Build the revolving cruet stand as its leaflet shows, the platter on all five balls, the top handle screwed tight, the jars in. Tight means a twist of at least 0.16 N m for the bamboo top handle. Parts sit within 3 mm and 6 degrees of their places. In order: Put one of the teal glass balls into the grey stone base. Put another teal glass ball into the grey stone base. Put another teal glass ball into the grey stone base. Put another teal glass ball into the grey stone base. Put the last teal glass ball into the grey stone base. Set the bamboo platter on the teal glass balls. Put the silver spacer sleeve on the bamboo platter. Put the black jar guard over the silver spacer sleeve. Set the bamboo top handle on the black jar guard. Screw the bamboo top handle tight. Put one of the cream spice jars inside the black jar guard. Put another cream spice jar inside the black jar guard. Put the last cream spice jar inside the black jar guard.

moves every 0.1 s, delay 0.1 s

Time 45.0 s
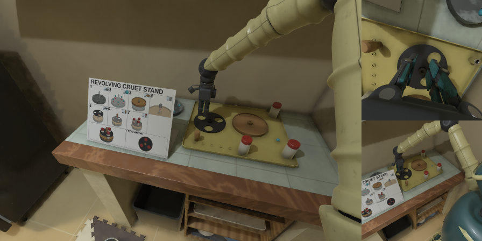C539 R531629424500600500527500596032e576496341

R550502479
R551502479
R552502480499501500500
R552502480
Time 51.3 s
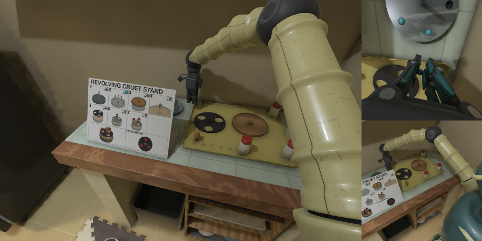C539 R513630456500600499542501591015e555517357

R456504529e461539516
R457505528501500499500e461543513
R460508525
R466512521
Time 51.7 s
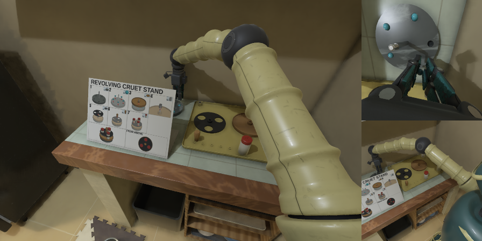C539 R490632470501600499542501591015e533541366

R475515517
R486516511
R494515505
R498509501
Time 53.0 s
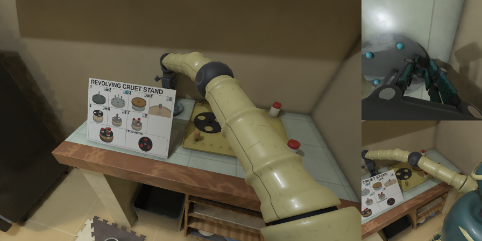C539 R480640477501600500542500591026e524557368

hold
hold
hold
hold
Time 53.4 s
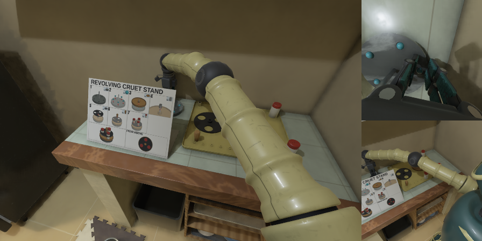C539 R480640477501600500542500591026e524557368

hold
hold
R505485498
R513472495500500500522
R529473491
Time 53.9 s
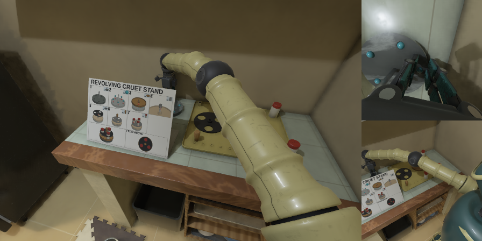C539 R481639476501600500542500591026e525554367

R542486486
R548495485
R549499483
R548498481
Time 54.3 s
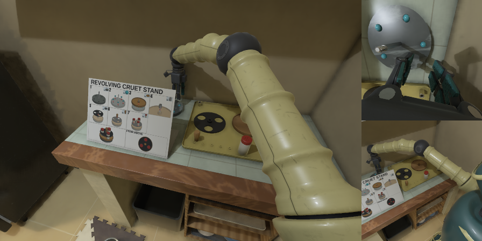C539 R498631471501600500542499591048e539535364

R548498481
R548499480
R547499480e540479488
R546498479e540480487
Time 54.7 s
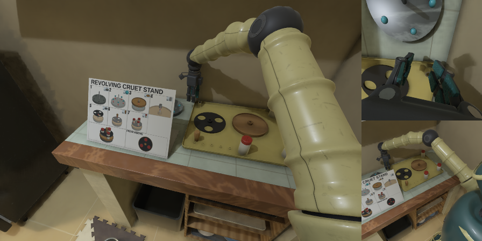C539 R522631462501600500542500591048e561520358

R546499477e537481486
R545499477e534482484
R545499476e534483483
R545499475e533484482
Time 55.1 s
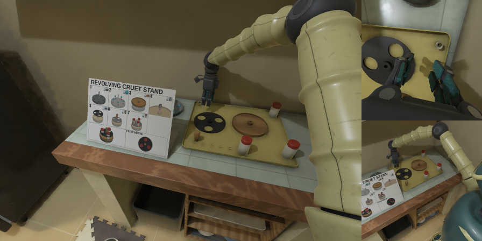C539 R540630453501600500542500591048e573513353

R545499475e533485481
R544499474e533486480
R543498473e532486479
R543499472e532487478
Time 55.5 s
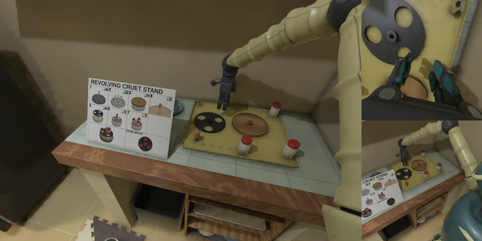C539 R563630440501600500542500591048e592504342

R542499471500500501500e531488477
R540499472e529490477
R537499473e527492479
R531502476499500499500e522494482
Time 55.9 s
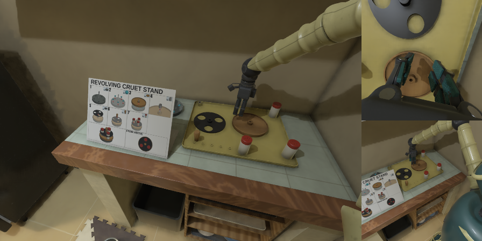C539 R579630429499600501542500591048e603500334

R525504481
R516507487
R510509492
R504506496
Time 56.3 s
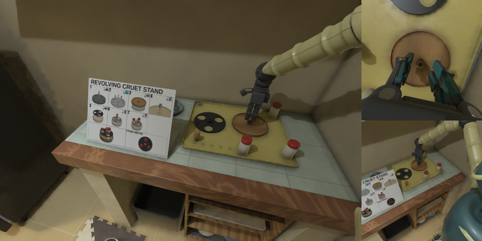C539 R591632420500600500542500591048e611499328

hold
hold
hold
hold
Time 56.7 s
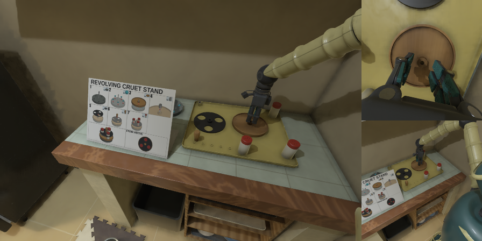C539 R592633419500600500542500591048e611499328

R499508500
R499516500
R499517501
R499513500
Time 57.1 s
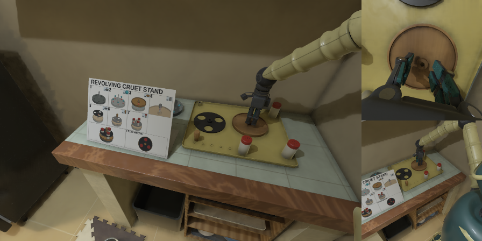C539 R592638419500600500542500591048e611502330

R499506499
hold
hold
R500499500500500500467
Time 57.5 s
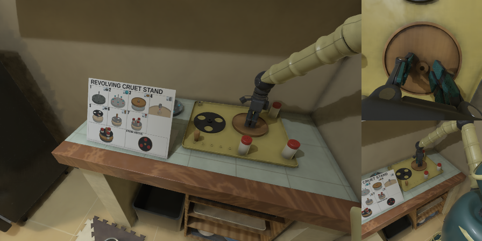C539 R591640419500600500542500591048e610503331

hold
hold
hold
hold
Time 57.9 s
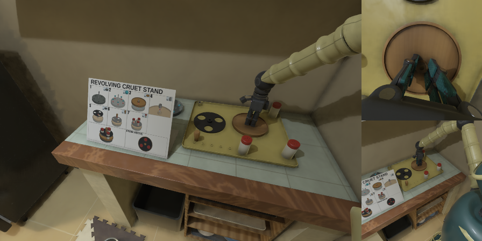C539 R592640419500600500542500591025e611503331

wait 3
R493489502
R486478505
R473472509
R462473512
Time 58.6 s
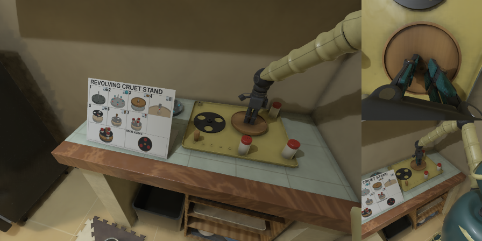C539 R587635421500600500542500591025e607499330

R456478516
R454483517
R453485517e473499512
R454484516
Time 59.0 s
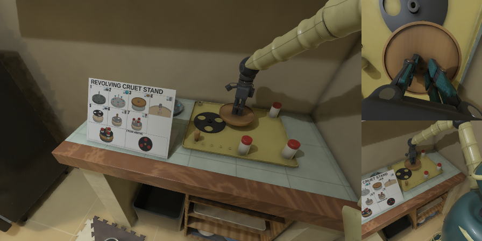C539 R568626428500600499542500591025e594497335

R453485516
R453485516
R453485517
R453485517
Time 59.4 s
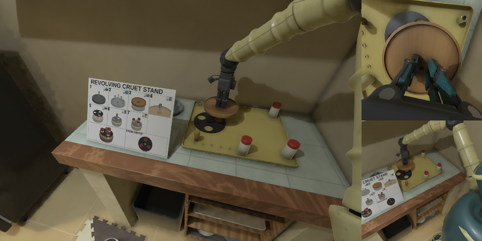C539 R550620435500600499542500591025e583497339

R454485517
R453484516
R453485516
R454485517
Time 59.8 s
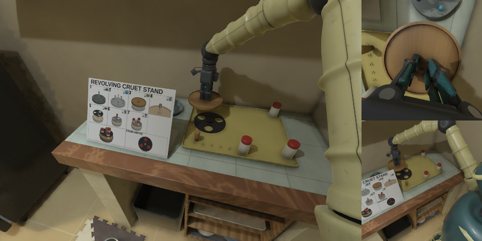C539 R529614442500600499542501591025e569499344

R453485517500500500500e470511511
R454486516
R453487516
R453488517
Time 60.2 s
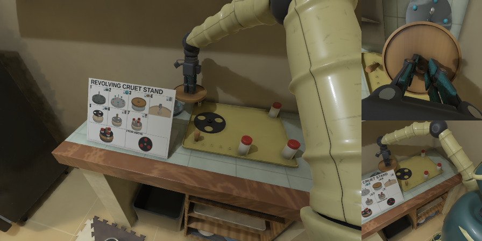C539 R506608451501600499542501591025e550505350

R454492516
R458498515
R465507512
R474514509
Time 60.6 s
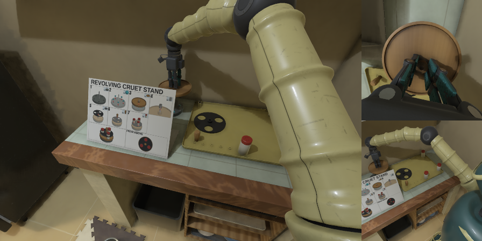C539 R488605457501600499542501591025e539512354

R486516505
R494513502
R499507500
hold
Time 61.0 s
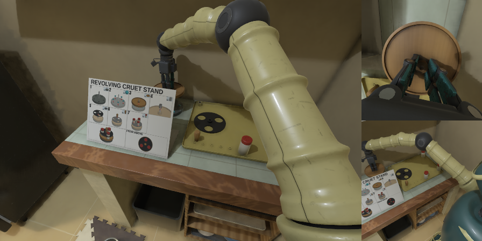C539 R480612460500600499542500591025e532520357

hold
hold
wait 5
R501503499
R501508499
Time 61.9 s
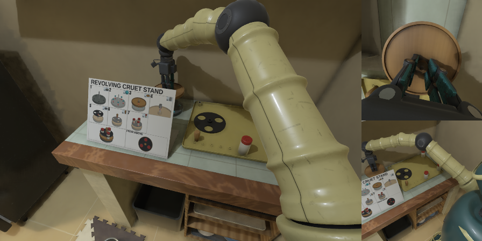C539 R481612460500600499542500591025e532520357

R500510499
R500510499
R500511499
R500513500
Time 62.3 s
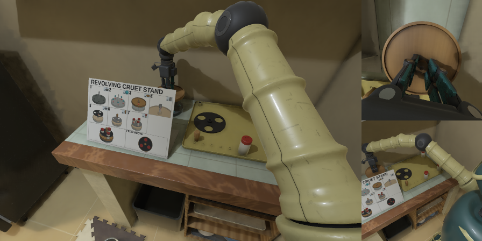C539 R481617460500600499542500591025e533522358

R500519500
R500526500
R500526500
R500524499
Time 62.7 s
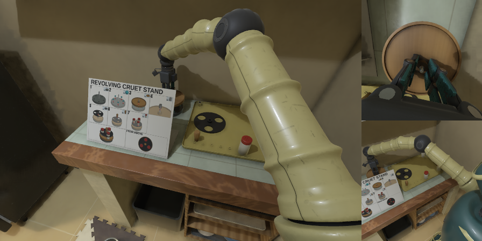C539 R481627460500600499542501591025e532526360

R500519499
R500513500
R500505500
hold
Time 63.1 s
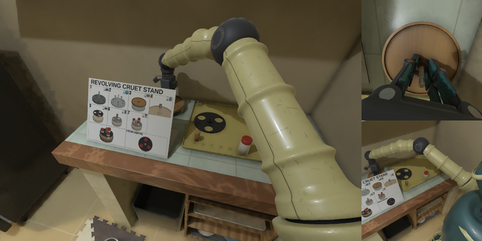C539 R481635460500600499542500591025e532529361

hold
R500500499500500500515
R500500499500500500513
R500499500
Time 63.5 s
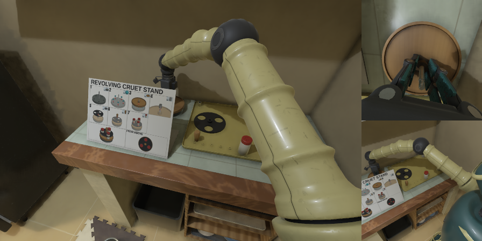C539 R481635460500600500542500591027e532529361

hold
R499491500
R500474499
R500458499e505482493
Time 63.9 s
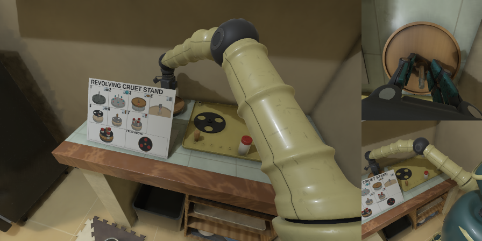C539 R481634460500600499542500591038e531529361

R501448499e506479491
R510455501500499500492e509480492
R525468504500498500500e518484495
R539489506499497500500
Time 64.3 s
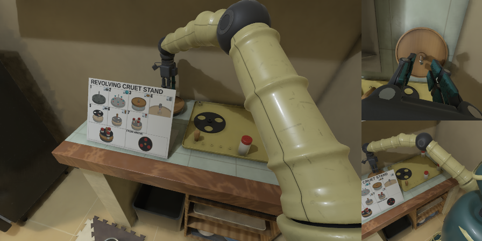C539 R483614460500600500542500591034e535519357

R546510507499496500500
R546523507500496500500
R546525508500496500500
R546523507500496500500
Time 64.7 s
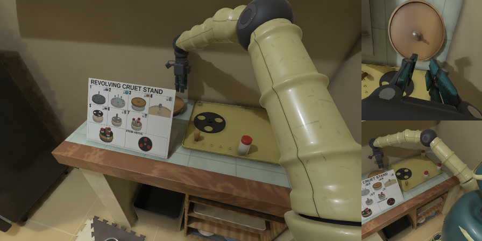C539 R501616463500600500537500593030e546519358

R546523507501497500500
R540522506501497500500
R532520504500497500500
R523518503
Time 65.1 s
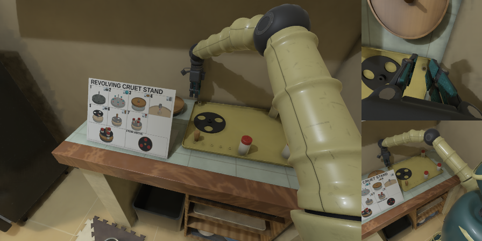C539 R521626466499600500532500595030e558523360

R514516502500499499500
R507511501
hold
hold
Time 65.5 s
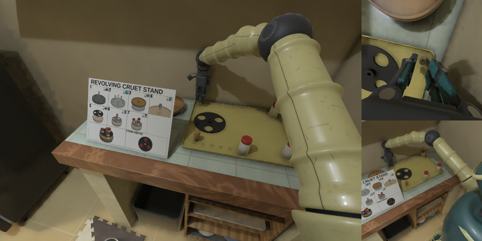C539 R528633467500600499530501596030e562527362

hold
hold
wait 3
R499500500
hold
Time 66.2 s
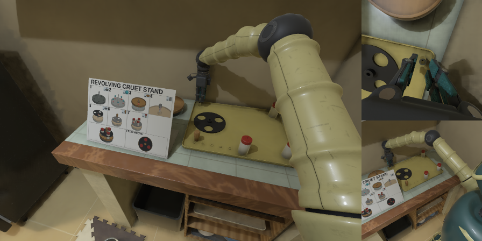C539 R528633467500600500530500595030e562527362

hold
hold
R502493497503500500500
R504488495507500499500
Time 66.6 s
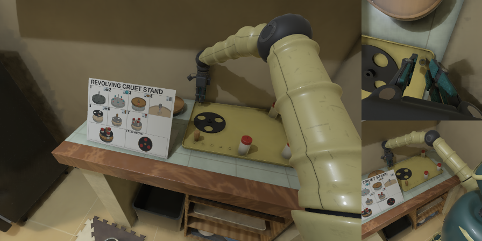C539 R528633467500600500530500596030e562527362

R505491493511500497500
R504501493513500496500e502475487
R502508496510500497500e499484491
R502510499507499498500
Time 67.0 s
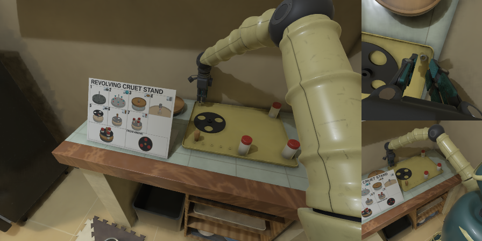C539 R531631464504599516529483594030e564516357

R501506500504499499500
hold
hold
hold
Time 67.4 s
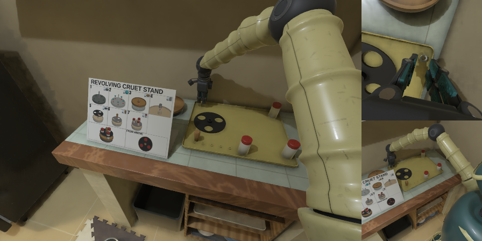C539 R531634464505598521528478593030e562514355

hold
hold
R501508501
R501517502
R501519503
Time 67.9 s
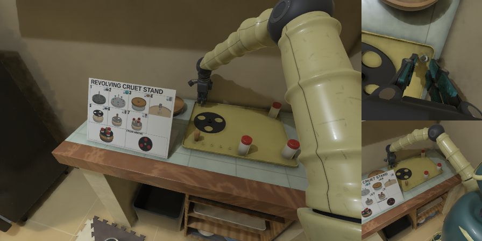C539 R531636465505598521528478593030e562515356

R501514503
R500506501
hold
R500499499500500500483
